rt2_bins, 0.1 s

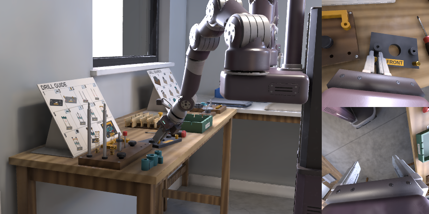R 49 -461 306, 0 0 -100, 96 -27 0, 94. L 447 -199 34, 60 -23 -77, -36 -93 0, 12. Base. Camera -82 1331 407, 32 -94 -15, -95 -32 2

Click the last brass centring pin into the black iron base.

0 128 128 128 128 128 128 0 128 128 126 128 128 128 255 128 128 128
